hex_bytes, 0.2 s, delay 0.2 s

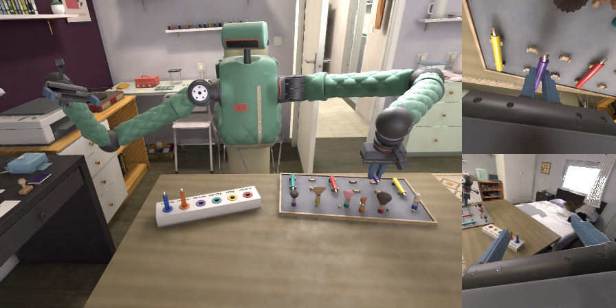R -481 203 805, 66 7 -74, -68 -37 -64, 110. L 436 484 746, 5 96 27, -99 1 15, 12. Base. Camera 555, -2 46 89, 100 5 0

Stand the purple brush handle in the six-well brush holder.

7F6806802800800800000895A4D77A81698F7A2FF2800800800
